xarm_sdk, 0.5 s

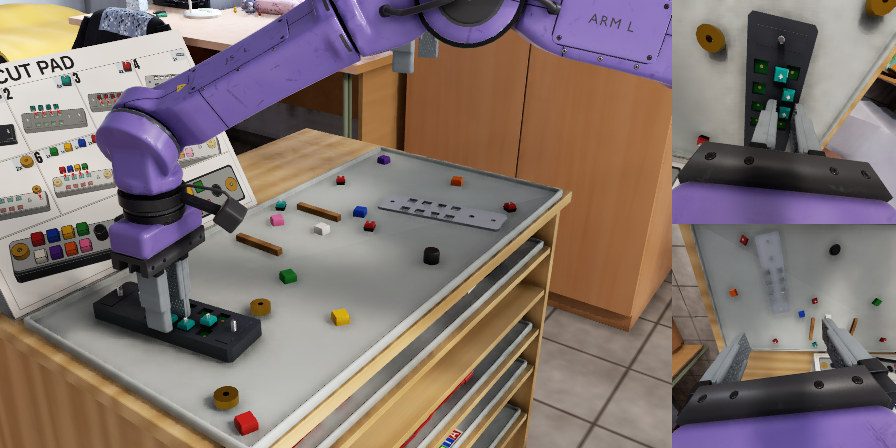R 501 -1 248, 0 0 -100, 0 100 0, 94. L 628 434 38, 0 0 -100, 3 100 0, 21. Base. Camera 167 959 469, 39 -81 -43, -90 -43 -1
right.set_servo_cartesian([500.8, -0.5, 248.3, 180.0, -0.1, 180.0])
right.set_gripper_position(850)
left.set_servo_cartesian([628.1, 434.0, 38.1, -179.9, -0.2, 178.2])
left.set_gripper_position(192)
base.move(0.0, 0.0, 0.0)

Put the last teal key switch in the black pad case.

left.set_servo_cartesian([613.3, 428.5, 104.6, -179.9, -0.2, 178.2])
